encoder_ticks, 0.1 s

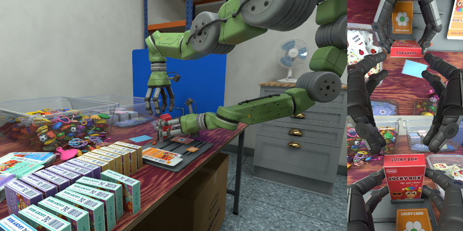R joints -35 -24 30 71 87 40 -9, 546 -46 58, 97 -1 -26, -1 -100 0, 59, tips 18 -37 146, 18 38 146, -18 38 146, -18 -37 146. L joints -26 32 34 33 46 -126 -20, 575 -47 122, -6 0 -100, 0 100 0, 65, tips 18 41 147, 18 -41 146, -18 -41 147, -18 41 147. Torso joints 660. Base. Camera 98 622 269, 52 -83 -20, -85 -53 1
1651,1770,2388,2860,3039,2505,1948,59,18,-37,146,18,38,146,-18,38,146,-18,-37,146,1756,2411,2430,2420,2572,613,1826,65,18,41,147,18,-41,146,-18,-41,147,-18,41,147,660,0,0,2048

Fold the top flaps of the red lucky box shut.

1651,1770,2388,2860,3039,2505,1948,44,18,-35,146,18,34,146,-18,34,146,-18,-34,146,1756,2413,2422,2420,2566,622,1819,66,18,41,147,18,-40,146,-18,-41,147,-18,41,147,660,0,0,2048
